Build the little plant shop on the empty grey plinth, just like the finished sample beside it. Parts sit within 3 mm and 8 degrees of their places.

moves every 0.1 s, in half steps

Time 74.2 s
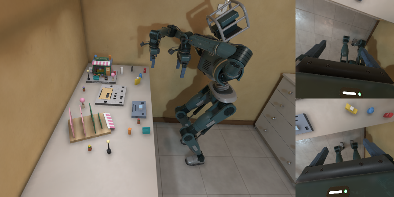C538 R522660564500600499494501600110e559614629 L562638498499600500493499600110e615583445

hold
R500494500 L500494500
R500484500e500484500 L500484500e500484500
R500474500e500472500 L500474500e500472500
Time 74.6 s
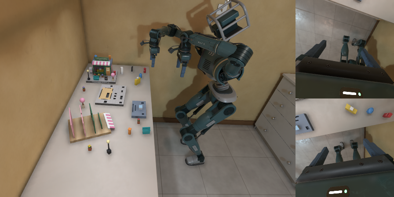C538 R522657564500600499494501600110e559613628 L562635498499600501493499600110e616582445

R500478500e500474500 L500476500e498474500
R500490500 Le500488500
hold
hold
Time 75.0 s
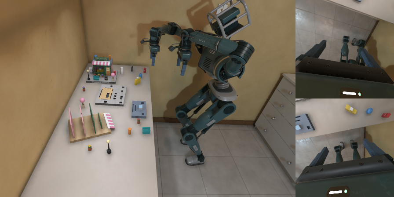C538 R522655564500600499494501600110e559610628 L562633498499600500493499600110e615579445

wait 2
B500500501
B503501506
B508502514
B515504524
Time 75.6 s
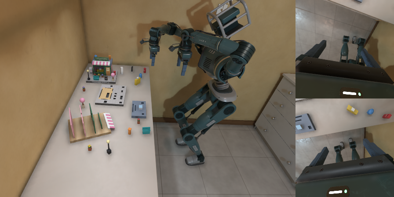C538 R521655561500600499492501600110e557610626 L562633496499600500491500600110e616579444

R498502500 B520506534
B525507543
B529509551
B534510559
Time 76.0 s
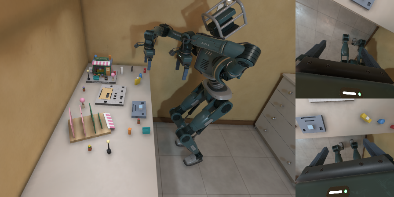C538 R511655541500600499480501598110e539610610 L561633482499600500479500598110e620579437

B537512565
B540513571
B542514575
B544514578
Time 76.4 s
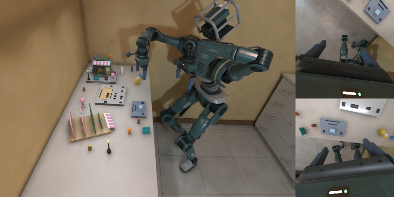C538 R501655506500600499460501592110e514610579 L561633458499600500459499591110e630579426

B545515580
B546515581
B546516582
B545515580
